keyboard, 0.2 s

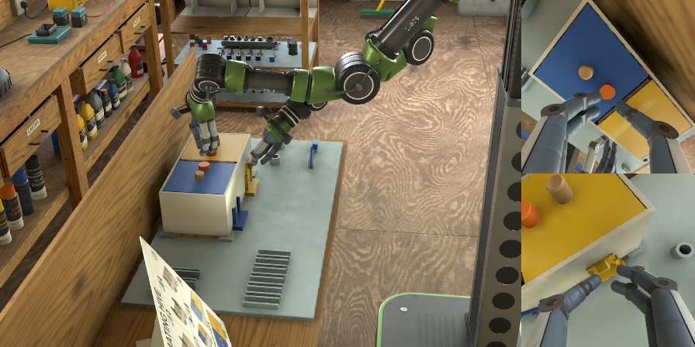R -44 979 1807, -48 86 19, 56 13 82, 17, tips 0 -18 145, 12 20 147, -12 11 144. L -184 882 1707, -2 100 -1, -50 0 86, 19, tips 0 18 145, 12 -17 146, -12 -18 146. Base. Camera 1089, -2 49 87, 100 4 0

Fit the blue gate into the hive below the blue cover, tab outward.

R> d4 r33 w29 z3 thumb 0 -1 0 index 0 -2 0 middle 0 3 2 L> d28 f6 w19 e2 j2 x1
